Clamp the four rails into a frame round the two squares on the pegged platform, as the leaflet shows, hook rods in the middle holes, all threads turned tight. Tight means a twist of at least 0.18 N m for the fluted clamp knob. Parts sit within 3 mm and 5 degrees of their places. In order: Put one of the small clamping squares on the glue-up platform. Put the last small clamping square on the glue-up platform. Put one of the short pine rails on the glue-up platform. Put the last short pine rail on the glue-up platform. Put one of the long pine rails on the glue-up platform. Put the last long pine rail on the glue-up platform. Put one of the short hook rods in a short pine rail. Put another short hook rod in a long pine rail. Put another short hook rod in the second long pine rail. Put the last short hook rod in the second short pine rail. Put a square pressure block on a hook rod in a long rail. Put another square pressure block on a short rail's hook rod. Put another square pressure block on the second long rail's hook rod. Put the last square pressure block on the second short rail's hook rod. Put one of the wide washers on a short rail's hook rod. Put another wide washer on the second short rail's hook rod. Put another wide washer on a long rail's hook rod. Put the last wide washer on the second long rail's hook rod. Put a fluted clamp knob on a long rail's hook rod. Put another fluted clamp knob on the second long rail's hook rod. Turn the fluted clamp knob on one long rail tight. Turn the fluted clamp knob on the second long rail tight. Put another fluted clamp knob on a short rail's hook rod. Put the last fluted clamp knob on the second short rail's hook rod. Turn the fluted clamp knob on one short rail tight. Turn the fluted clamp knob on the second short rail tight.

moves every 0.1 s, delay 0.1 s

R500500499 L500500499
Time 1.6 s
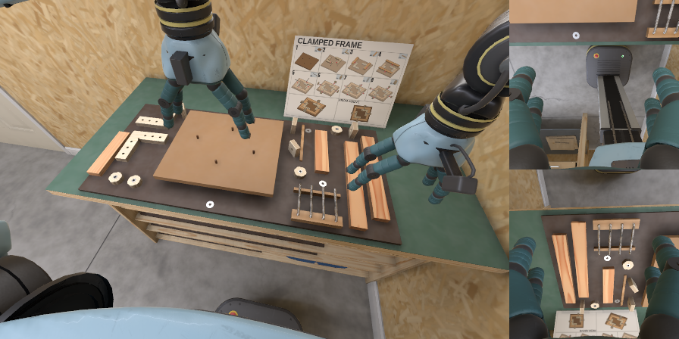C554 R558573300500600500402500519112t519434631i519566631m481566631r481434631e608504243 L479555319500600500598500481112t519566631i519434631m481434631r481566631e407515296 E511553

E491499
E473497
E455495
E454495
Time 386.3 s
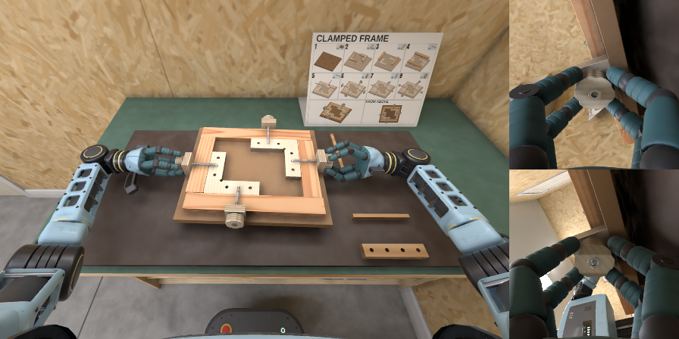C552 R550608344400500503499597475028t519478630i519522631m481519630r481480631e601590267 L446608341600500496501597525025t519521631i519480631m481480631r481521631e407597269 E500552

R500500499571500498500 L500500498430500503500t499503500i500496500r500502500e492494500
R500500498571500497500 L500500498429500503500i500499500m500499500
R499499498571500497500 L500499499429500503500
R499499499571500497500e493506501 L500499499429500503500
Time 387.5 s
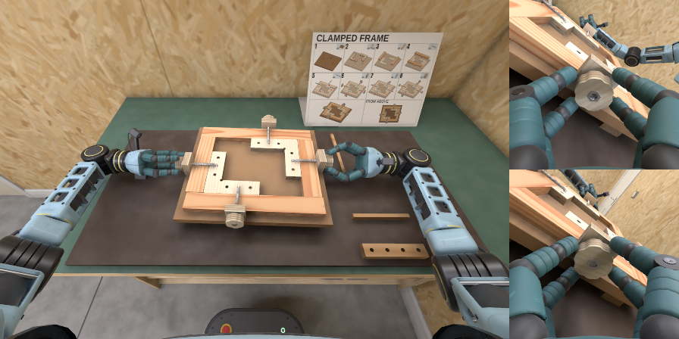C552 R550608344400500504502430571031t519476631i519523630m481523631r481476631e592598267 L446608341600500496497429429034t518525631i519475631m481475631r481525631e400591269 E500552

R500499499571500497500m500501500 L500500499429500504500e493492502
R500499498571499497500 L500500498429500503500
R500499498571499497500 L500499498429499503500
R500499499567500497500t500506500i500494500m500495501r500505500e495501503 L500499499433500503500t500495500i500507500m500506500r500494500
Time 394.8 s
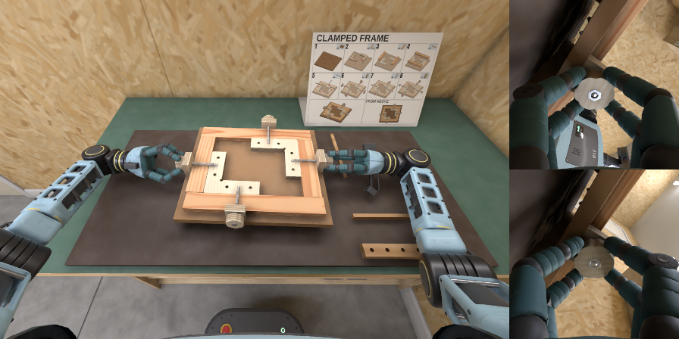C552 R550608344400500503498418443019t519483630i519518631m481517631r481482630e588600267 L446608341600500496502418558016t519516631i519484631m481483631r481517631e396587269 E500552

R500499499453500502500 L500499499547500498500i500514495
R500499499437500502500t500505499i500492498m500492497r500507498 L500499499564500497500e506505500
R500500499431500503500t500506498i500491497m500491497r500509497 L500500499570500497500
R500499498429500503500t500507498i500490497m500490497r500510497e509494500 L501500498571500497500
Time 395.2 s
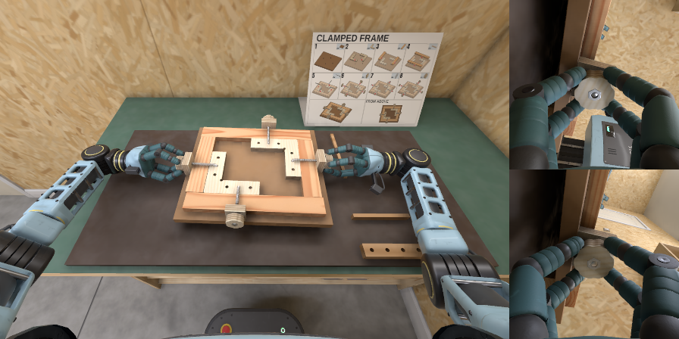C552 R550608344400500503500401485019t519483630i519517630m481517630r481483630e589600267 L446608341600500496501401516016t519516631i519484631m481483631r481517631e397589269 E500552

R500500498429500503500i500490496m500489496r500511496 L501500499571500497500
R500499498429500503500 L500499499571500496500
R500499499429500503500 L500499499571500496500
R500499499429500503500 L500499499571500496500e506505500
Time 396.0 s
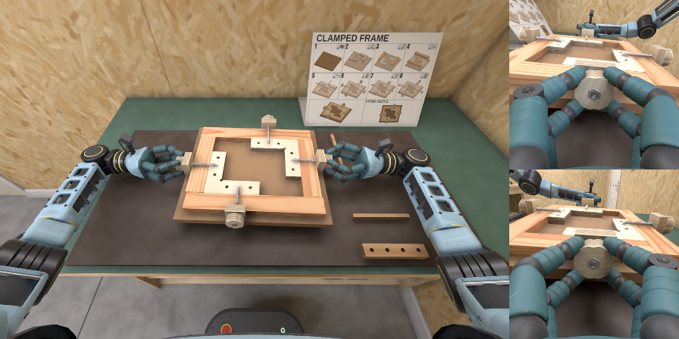C552 R550608344400500503503503600017t519483630i519517630m481516630r481483630e594597267 L446608341600500497497502400016t519516631i519484631m481483631r481517631e401593268 E500552

R500499499429500503500 L500500499571500497500
R500500498430500503500 L500499499571500497500
R500500498430500503500e509491502 L500499499571500497500e506503502
R500499499429500503500 L500499499571500497500
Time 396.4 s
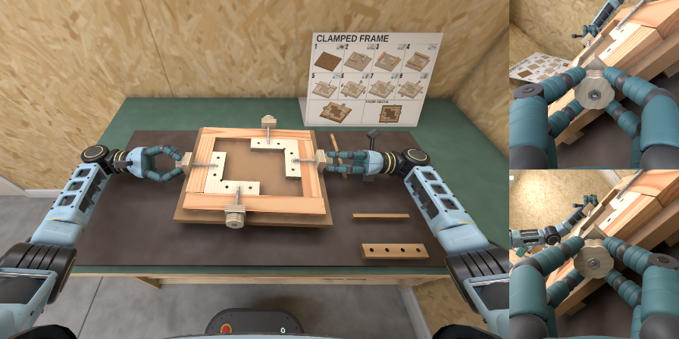C552 R550608344400500503502578562017t519483630i519517630m481516630r481483630e597594267 L446608341600500496498578437016t519516631i519484631m481483631r481517631e405596268 E500552

R500499499429500502500 L500499499571500497500
R500499499429500502500 L501500499571500497500
R500499498433500502500 L500499499567500497500
R500499498453500502500 L500499499547500498500
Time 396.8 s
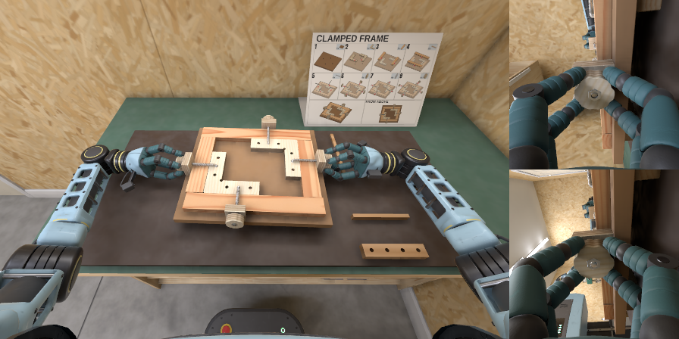C552 R550608344400500503499598480017t519483630i519517630m481516630r481483630e600591267 L446608341600500496501598519016t519516631i519484631m481483631r481517631e407597269 E500552

L500499499524500499500
hold
Rt499504499i501495499m501493498r501507498
Ri501495499m501493498r501507498
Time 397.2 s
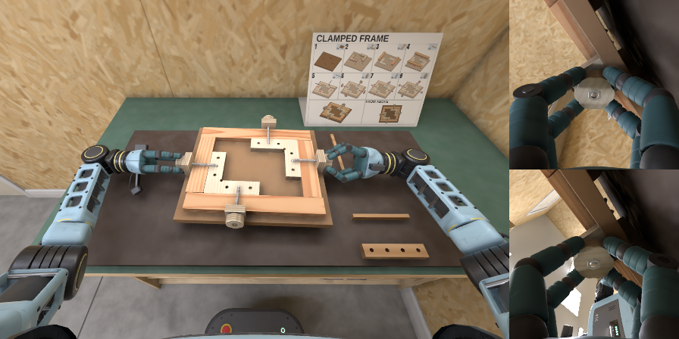C552 R550608344400500504498582443017t519483630i519517630m481516630r481483630e601590267 L446608341600500496502582557016t519516631i519484631m481483631r481517631e409598269 E500552

Rm501493498r501507498
Rt500502499i500496498m500495498r500504498 Lt499496499i500509497m500508498r500491497
Rt500501500i500499500m500499500r500501500 L500499499499500500500t500499499i500502499m500502499r500498499
R500500499508500500500t500498500i500501500m500501500r500498500 L500499499492500500500t500502500i500498500m500498500r500502500
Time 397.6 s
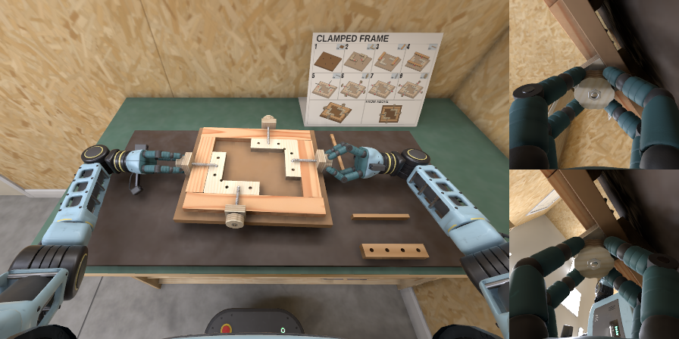C552 R550608344400500504498582443018t519483630i519517630m481517631r481483630e601590267 L446608341600500496502582557016t519516631i519484631m481483631r481517631e409598269 E500552

R500500499529500499500t500496500i500503500m500503500r500496500 L500499499471500501500t500503500i500496500m500496500r500503500e495497500
R500499499551500498500t500495500i500505500m500505500r500495500 L500500498450500502500t500506500i500492500m500493500r500506500
R500499499564500497500e494505501 L500500498436500503500t499507500i500492500m500493500r500506500
R499499498569500497500r500498500 L500499498431500503500m500496500
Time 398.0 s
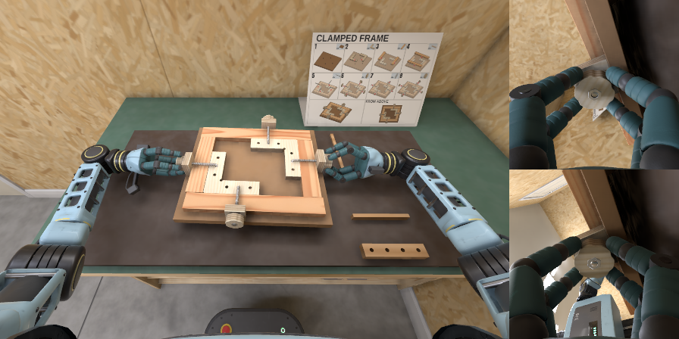C552 R550608344400500504499595469025t519479630i519520631m481520631r481479630e600591267 L446608341600500496501595530024t519520631i519480631m481479631r481521631e407597269 E500552

R500499498570500497500 L500499499430500504500i500498500r500502500
R500499499571500497500t500499500m500501500r500499500 L500499499429500503500t500500501
R500500499571500497500t500498500i500501500m500501500 L500500499429500503500
R500500499571499497500m500501500 L500500499429500503500t500499500e492494501
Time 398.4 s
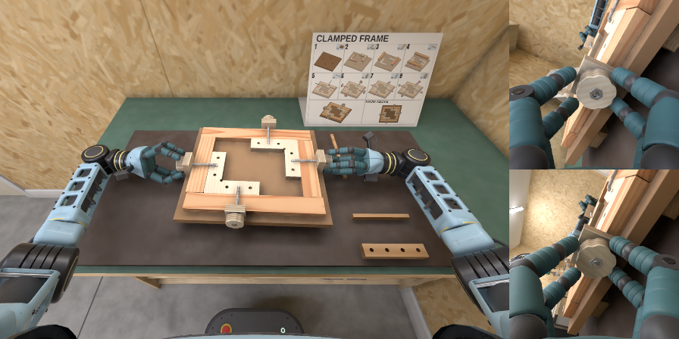C552 R550608344400500504502586551030t519477631i519523631m481523631r481477631e598594266 L446608341600500496498585448034t519525631i519475631m481475631r481525631e405596269 E500552

R499499499571499497500m500501500r500499500 L500499499429500503500
R499499499571500498500i500501500m500501500e492504503 L500499499429500503500
R500499499571500498500 L500499499430500503500
R500499499571500497500 L500499499430500503500
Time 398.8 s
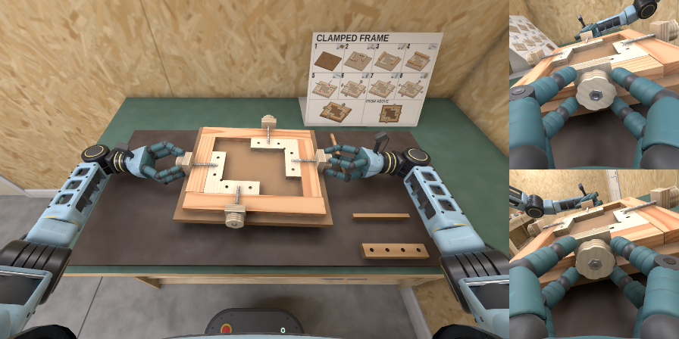C552 R550608344400500503503516599032t519476631i519524631m481524631r481476631e595596267 L446608341600500496496515401033t519524631i519475631m481475631r481525631e402594268 E500552

R500500499571500497500 L500500498429500503500
R500499499571500497500 L500500498429500503500e492493501
R500499499571500497500 L500500499429500504500
R500499499571500497500 L500499499429500504500
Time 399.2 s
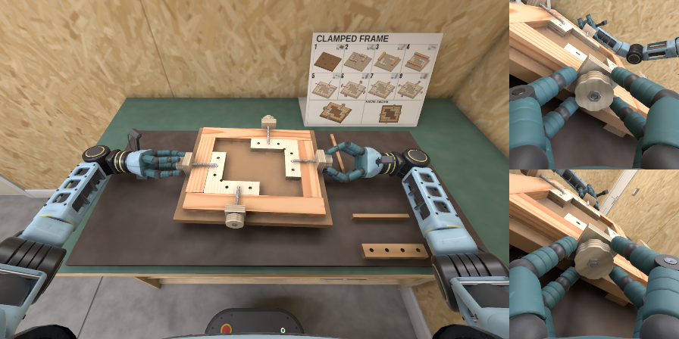C552 R550608344400500503503435576033t519476631i519524631m481524631r481476631e592598267 L446608341600500496497434425033t519524631i519475631m481475631r481525631e400592269 E500552

R500499499571500497500 L500499499429500504500
R500499498571500497500e494502503 L500499499430500503500
R500499499571500497500 L500499499430500503500
R500500499564500497500t500507500i500492500m500492500r500507500 L500499498437500503500t500492500i500509500m500508500r500491500
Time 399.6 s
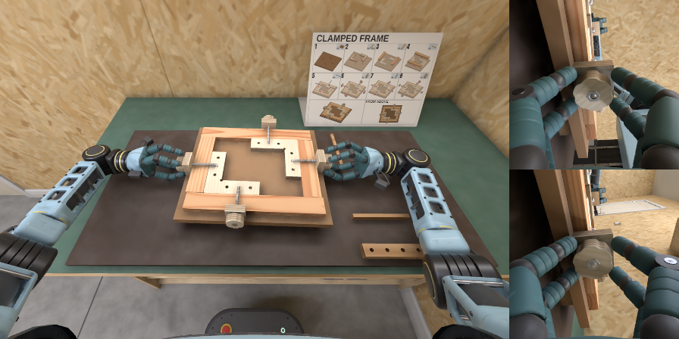C552 R550608344400500503500400498033t519476631i519524631m481524631r481476631e589600267 L446608341600500496500400502033t519524631i519475631m481475631r481525631e398589269 E500552

R499499499542500498500t500501500i500498500m500497499r500502500 L500500498458500502500t500498500i500505499m500504500r500495499
R499499499520500499500m500499500r500500501 L500499499480500501500i500502500m500501500r500498500
Rt500504500i500496500m500495500r500504500 Lt500495500i500506500m500505500r500494500
Rt500504500m500496500 L500499499t500495500i500505500r500495500
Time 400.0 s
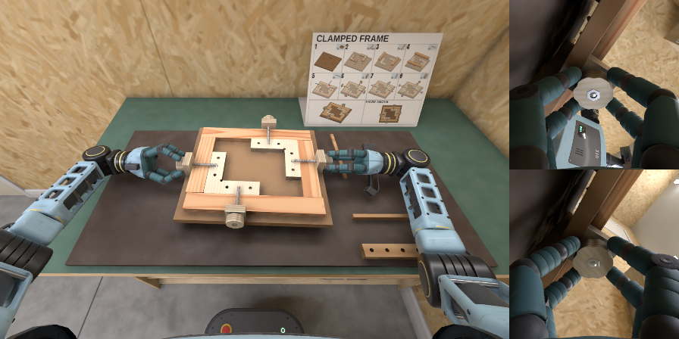C552 R550608344400500503498417444027t519478631i519521631m481521631r481479631e587601267 L446608341600500496502418557025t519521631i519480631m481479631r481520631e397588269 E500552

Rr500505500 Li500506500
Rt499500500i500500501r500501500 Lt500499500i500504499m500503499r500497499
Rt500503499i500495498m500495498r500505498 Lt500496498i500509497m500508497r500492497
Rt500506498i500490497m500490497r500510497 Lt500492497i500513495m500512495r500487495
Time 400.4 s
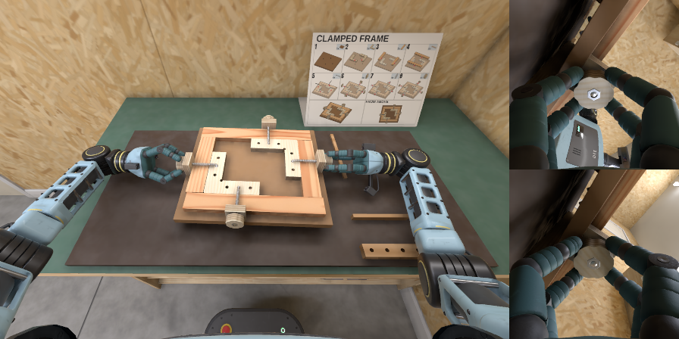C552 R550608344400500503498418443022t519481631i519519631m481518631r481481631e587601267 L446608341600500496502418558020t519518631i519482632m481481632r481518632e397588269 E500552

Rt500507498i500490496 Li500514494m500513495r500486494
R501500499493500500500t500505498i500492497m500493497r500508497 L500499499507500500500
R501500499471500501500m500493498 L500499499529500499500r500487495e501500500
R501499498449500502500 L500499499551499498500
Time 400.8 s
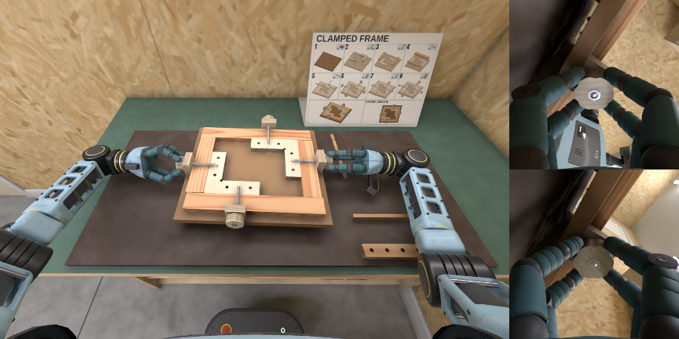C552 R550608344400500503498415447019t519482630i519517631m481516630r481483631e587601267 L446608341600500496502415553017t519517631i519483631m481483631r481517631e397588269 E500552

R500499498435500503500t500505499i500491497m500492498r500509497 L500499499566499497500
R500499498430500503500t500506499i500490497m500490497r500510497e509495500 L500499498570500497500
R500499499429500503500t500507498i500489496m500489496r500511496 L501499498571500497500
R501500499429500503500 L500499499571500497500
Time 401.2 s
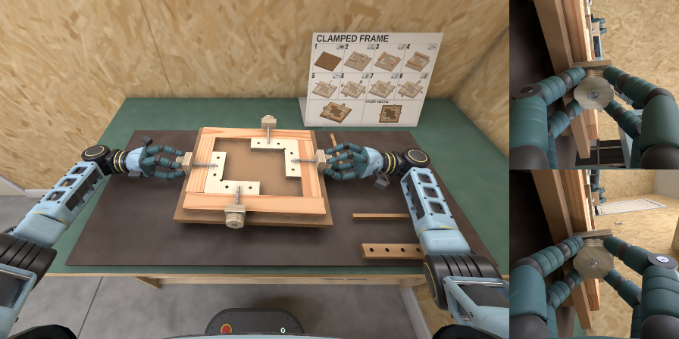C552 R550608344400500503501402522019t519482631i519517631m481516630r481483630e589600267 L446608341600500496500402479017t519516631i519483631m481483630r481516631e398589269 E500552

R501500499429500503500 L500500499571500497500e507506501
R501499499429500503500i500489496 L500500499571500497500
R500499499429500503500 L500499499571500497500
R501499498429500503500e509493501 L500499499571500497500
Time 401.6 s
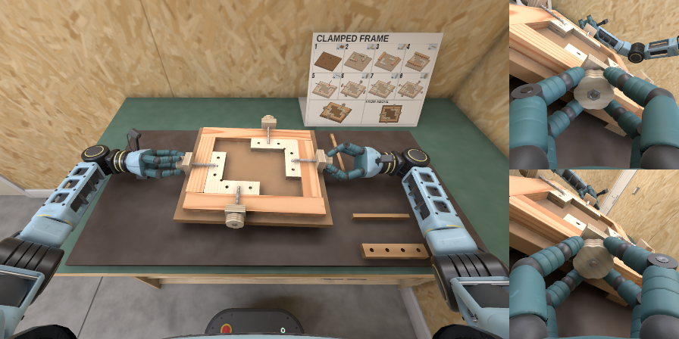C552 R550608344400500503503454589018t519483630i519517630m481516630r481483630e592598267 L446608341600500497497454411017t519516631i519483631m481483630r481517631e400592268 E500552

R501500498429500503500 L500499499571500497500
R500500498429500503500 L500499499571500497500
R500499498429500503500 L500499499571500497500e507504502
R500499499429500503500 L500500499571500497500
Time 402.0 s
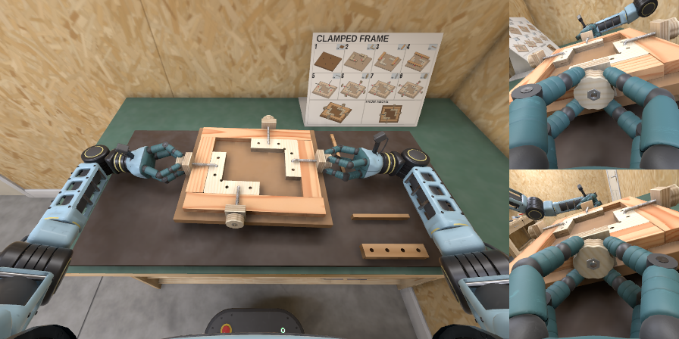C552 R550608344400500503503528596018t519483630i519517630m481516630r481483630e595596266 L446608341600500497497528404017t519516631i519483631m481483631r481517631e403594268 E500552

R500499499429500503500e509491502 L500500499571500497500
R501499499430500503500 L500499498571500497500
R501499499429500503500 L500499499571500497500
R501499498429500502500 L500499499571500497500
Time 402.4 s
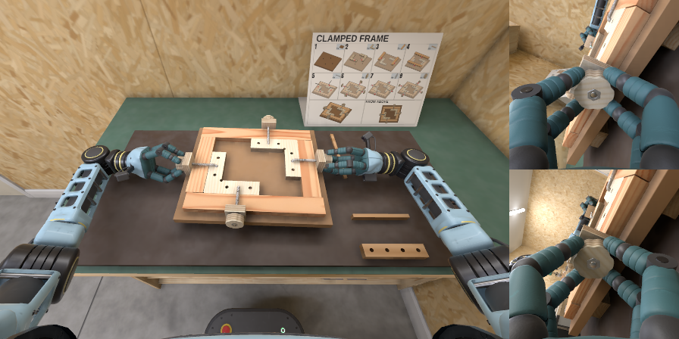C552 R550608344400500503501595530018t519483630i519517630m481516630r481483630e598593267 L446608341600500497499595469017t519516630i519483631m481483630r481517631e405596268 E500552

R500499498429500502500 L500499499571500497500e506502503
R500499498437500502500 L500499499564500497500
R500499498458500502500 L500499499543500499500
L500499499
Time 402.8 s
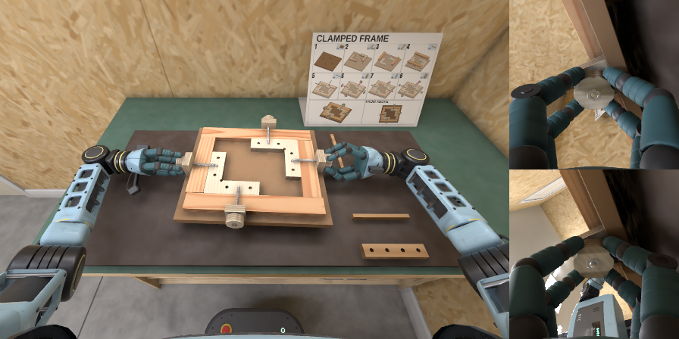C552 R550608344400500504498587451018t519483630i519517630m481516630r481483630e601591267 L446608341600500496502587549017t519516630i519483631m481484630r481517631e408597269 E500552

hold
Lm500509496
L500499499500500500500
hold
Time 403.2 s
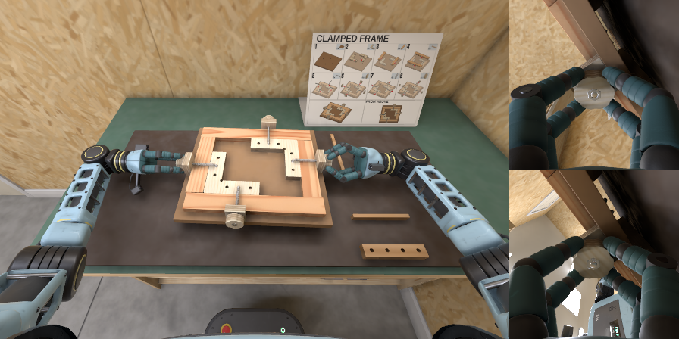C552 R550608344400500504498582443018t519483630i519516630m481516630r481483630e601590267 L446608341600500496502582557017t520516630i519483631m481484630r481517631e408598269 E500552

hold
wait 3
L500499498500500500500t499495498i501510497m501507498r501490497
L500499498496499500500t500498499i500503499m500502499r500497499
L500499498478499501500t500501500i500499500m500499500r500501500
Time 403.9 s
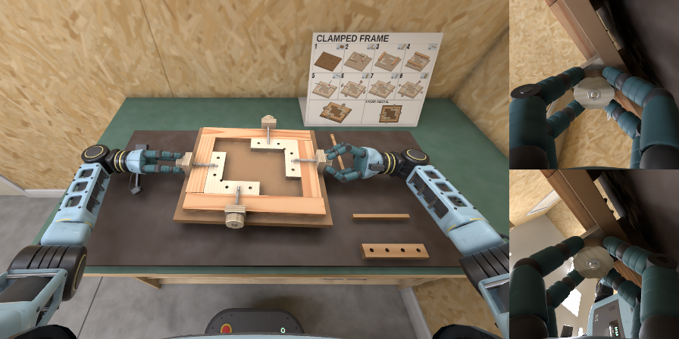C552 R550608343400500504498582443018t519483630i519516630m481516630r481483630e601590267 L446608341600500496502583556017t520516630i519483631m481484630r481517631e408598269 E500552

L500500499459499501500t500503500i500497500m500497500r500503500
L500500499444500502500t500505500i500495500m500495500r500505500
L500499499438500502500t499507500i500493500m500493500r500507500
L500499498436500503500t499507501i500494500m500493501r500507500
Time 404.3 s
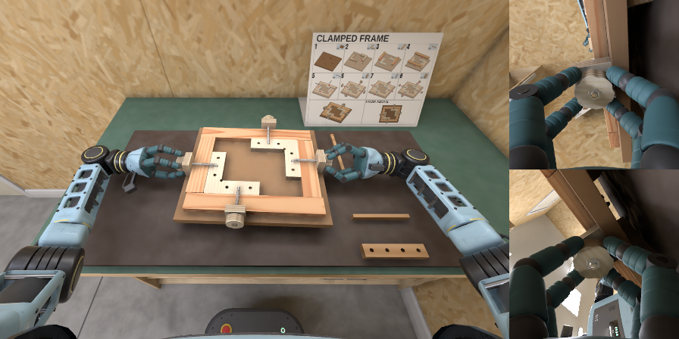C552 R550608343400500504498582443018t519483630i519516630m481516630r481483630e601590267 L446608341600500497500598518023t520519631i519480631m481481630r481520631e407597268 E500552

L500499498439500502500t499497501i500504500m500503501r500496500e493494501
L500500498458500502500t499491501i500505500m500509501r500495500
L500499499479500500500t500498500i500502500m500502500r500498500
L500499499494500500500t500495498i500509498m500508498r500491498
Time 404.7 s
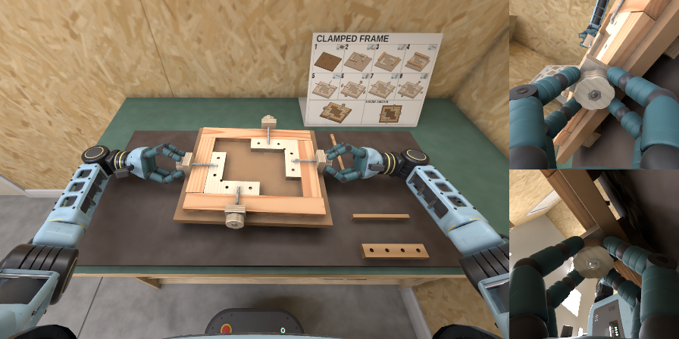C552 R550608343400500504498582443018t519483630i519516630m481516630r481483630e601590267 L446609341600500497498585447023t519519632i519480631m481481632r481520631e405596268 E500552

Lt500493497i500513496m500512496r500487496
Lt500491497i500514495m500514495r500485495
L500499499501500500500t500494498i500509497m500509497r500490497
L500499499505500500500
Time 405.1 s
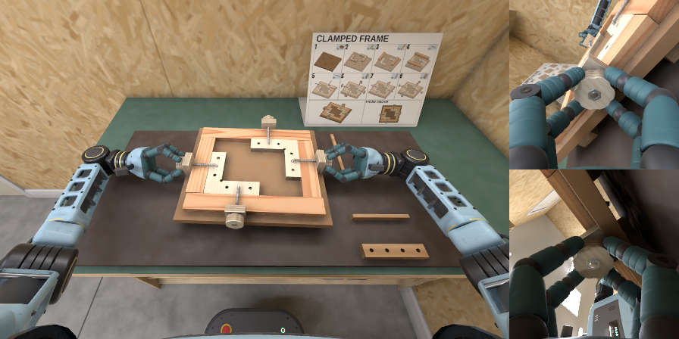C552 R550608343400500504498582443018t519483630i519516630m481516630r481483630e601590267 L446609341600500497498583445018t519517630i519483630m481483631r481518631e405596268 E500552

L500499498509500500500i500509497r500490496
L500499498512500500500m500509496r500489496
L500499498513500499500
L500499499514500499500i500510497m500510496
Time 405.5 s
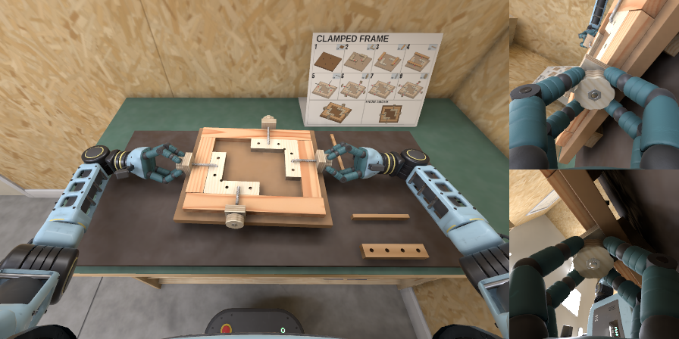C552 R550608343400500504498582443018t519483630i519516630m481516630r481483630e601590267 L447609341600500497498589454017t519517630i519483630m481483630r481517631e405596268 E500552

L500499499514500499500t500494498
L500499499514500500500i500511496r500488496
L500499499513500500500
L500499498509500500500
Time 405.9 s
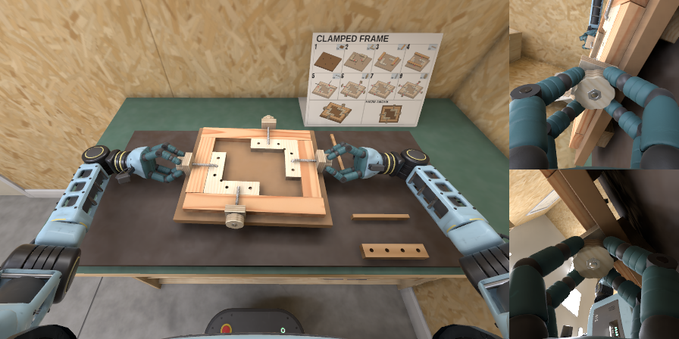C552 R550608343400500504498582443018t519483630i519516630m481516630r481483630e601590267 L447609341600500497499595469017t520516630i519483630m481484630r481517631e406596268 E500552

hold
hold
hold
R501499499501500500500t499505499i501492497m501492497r501508497
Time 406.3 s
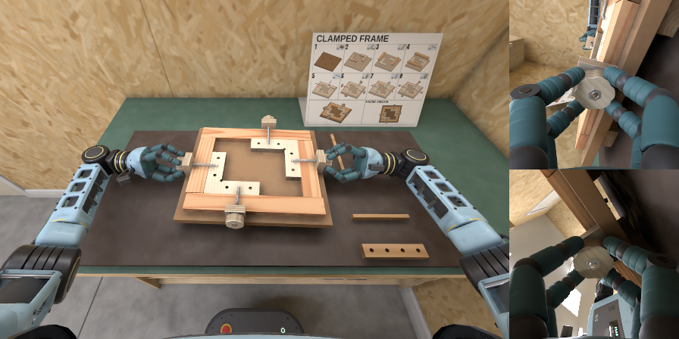C552 R550608343400500504498582443018t519483630i519516630m481516630r481483630e601590267 L447608341600500497499597475017t520516630i519483630m481484630r481517631e406597268 E500552

R501499499505500500500t500502499i500497499m500497499r500503499
R501499498522500499500t500499500i500501500m500501500r500499500
R501500498541500498500t500497500i500503500m500503500r500497500
R501500498556500498500t500495500i500504500m500505500r500495500
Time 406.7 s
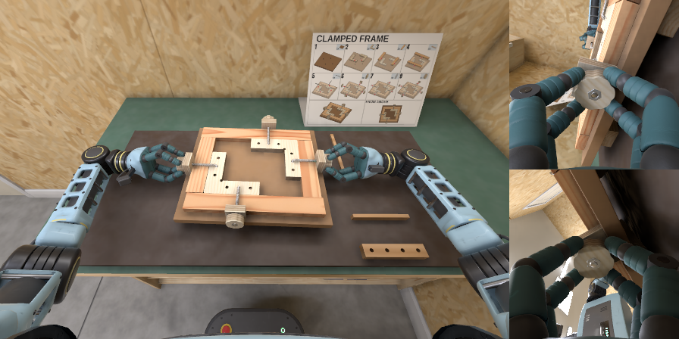C552 R550608344400500504498590456021t520482630i519519631m481517631r481482631e601591267 L447608341600500497499597474017t520516630i519483630m481484630r481517631e406597268 E500552

R500500499562500497500
R500499499563500497500t500497500i500502500
R500499499564500497500t500499500i500502500m500503500r500498500
R500499499564500497500t499499500i500502500m500503500e493505502
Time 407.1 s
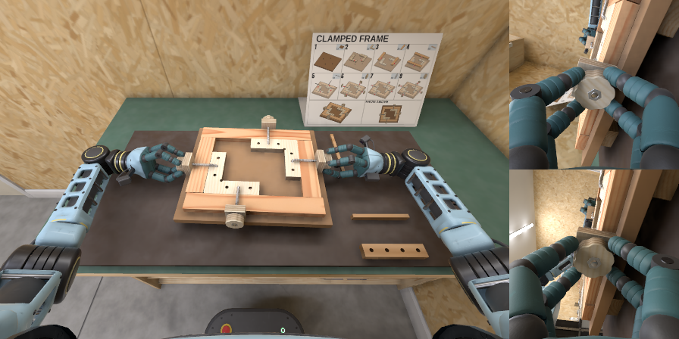C552 R550608344400500504501596528029t519477630i519522631m481521631r481478631e598593266 L447608341600500497499597474017t520516630i519483630m481484630r481517631e406597268 E500552

R499500499564500497500i500502500
R499500499564500497500r500499500
R500499499564499498500t500499501m500501500
R500499498563499498500
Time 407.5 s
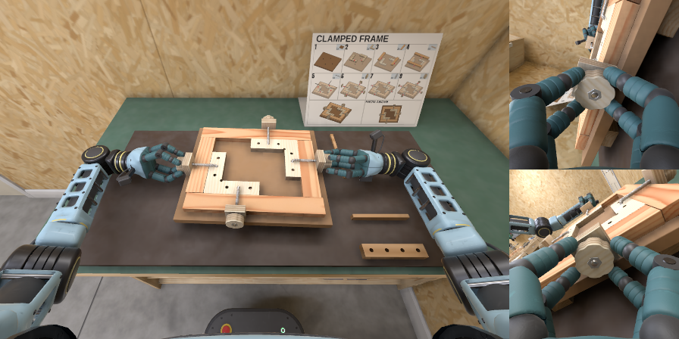C552 R550609344400500504504547588031t519477630i519524631m481524631r481476631e596596266 L447609341600500497499597474017t520516630i519483630m481484630r481517631e406597268 E500552

R500499499563500497500 Lt499495499i501511496m501509497r501488496
R499500499564500497500e495504501
R500499499564500497500
R500499499564500498500
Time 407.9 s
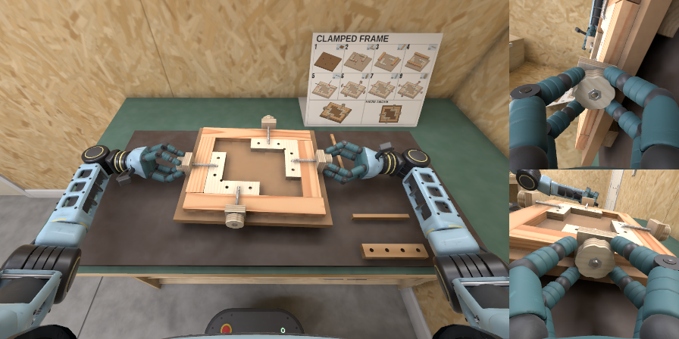C552 R550608344400500504503471596032t519476631i519524631m481524631r481476631e593598266 L447608341600500497499597474017t519517630i519483630m481484630r481517631e406597268 E500552

R500499499560500498500t500505500i500494500m500495500r500505500
R500500499542500498500i500490500m500490500r500510500
Rt500505500i500495500 Li501511496m501509497r501488496
Rt500505500i500495500m500496500r500504500 Li501511495m501509497r501488495
